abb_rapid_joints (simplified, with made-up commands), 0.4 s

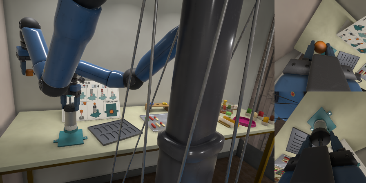R joints -43 35 68 0 -103 -92, 503 168 969, -1 0 -100, 70 71 0, 61. L joints 12 32 105 1 -115 0, 635 330 1132, 34 6 -94, 20 -98 0, 37. Torso joints 770. Base. Camera -337 355 1298, 79 -56 -26, -56 -83 9
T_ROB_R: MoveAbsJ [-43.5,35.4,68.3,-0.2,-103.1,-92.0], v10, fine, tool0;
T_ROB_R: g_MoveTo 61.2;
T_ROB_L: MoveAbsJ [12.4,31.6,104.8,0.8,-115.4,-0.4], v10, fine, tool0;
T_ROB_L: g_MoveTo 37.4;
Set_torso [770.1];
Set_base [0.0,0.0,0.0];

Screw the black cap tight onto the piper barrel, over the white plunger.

T_ROB_R: MoveAbsJ [-43.5,35.2,68.6,-0.2,-102.8,-38.6], v10, fine, tool0;
T_ROB_R: g_MoveTo 55.4;
T_ROB_L: MoveAbsJ [12.4,31.6,104.8,0.9,-115.3,-0.4], v10, fine, tool0;
T_ROB_L: g_MoveTo 0.5;
